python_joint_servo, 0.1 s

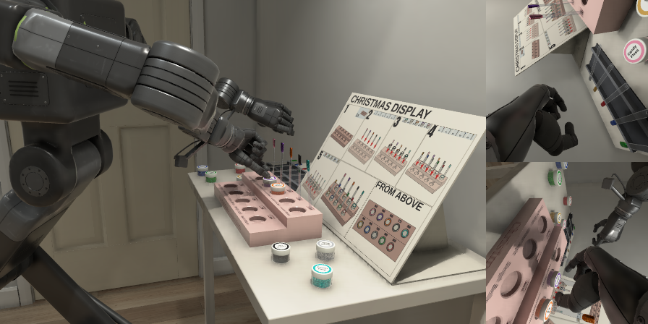R joints 78 18 -111 114 4 -49 22, 416 98 89, 76 7 -65, -9 100 0, 27, tips 15 18 124, 15 76 126, 6 44 74, -10 40 66, -22 40 58. L joints -5 59 -10 126 10 -45 -16, 463 366 129, 64 55 -54, -65 76 -1, 12, tips 18 -28 107, 18 -66 107, 7 -43 74, -10 -40 66, -22 -39 59. Torso joints 303. Base. Camera 488 -840 367, -13 96 -26, 99 13 0
right.servo_j([1.365, 0.313, -1.931, 1.984, 0.075, -0.852, 0.388])
right.gripper.move(0.027)
right.move_thumb(0.015, 0.018, 0.124)
right.move_index(0.015, 0.076, 0.126)
right.move_middle(0.006, 0.044, 0.074)
right.move_ring(-0.010, 0.040, 0.066)
right.move_little(-0.022, 0.040, 0.058)
left.servo_j([-0.085, 1.035, -0.169, 2.198, 0.168, -0.781, -0.287])
left.gripper.move(0.012)
left.move_thumb(0.018, -0.028, 0.107)
left.move_index(0.018, -0.066, 0.107)
left.move_middle(0.007, -0.043, 0.074)
left.move_ring(-0.010, -0.040, 0.066)
left.move_little(-0.022, -0.039, 0.059)
torso.move(0.303)
base.move(0.000, 0.000, 0.000)

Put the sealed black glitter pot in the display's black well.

right.servo_j([1.431, 0.431, -1.952, 2.061, 0.100, -0.733, 0.341])
right.gripper.move(0.028)
right.move_thumb(0.015, 0.017, 0.124)
right.move_index(0.015, 0.077, 0.126)
right.move_ring(-0.010, 0.040, 0.065)
right.move_little(-0.022, 0.040, 0.059)
left.servo_j([-0.083, 1.035, -0.170, 2.199, 0.167, -0.783, -0.287])
left.move_index(0.017, -0.066, 0.107)
left.move_little(-0.021, -0.039, 0.059)
